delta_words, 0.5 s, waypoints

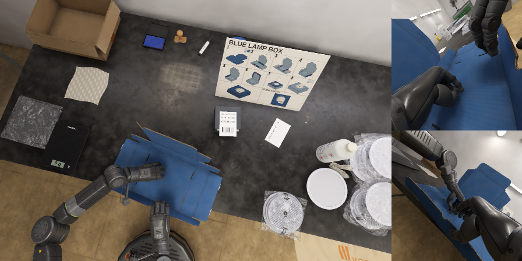R -157 1045 -97, -6 86 51, -10 -52 85, 39, tips 15 21 124, 21 74 126, 4 75 125, -13 75 122, -28 77 109. L -159 1098 46, 24 97 4, -96 24 -16, 0, tips 14 -52 115, 25 -48 124, 4 -45 122, -13 -51 121, -28 -52 109. Base. Camera 1113, 0 97 23, 100 0 0

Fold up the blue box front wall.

R right 1 down 2 away 1 tipaway 0 open 1t500500500i500500499m500500500r500500500l500500500 L left 2 down 13 near 3 tipleft 1t496509504i502496501m499494503r500500500 B500500500
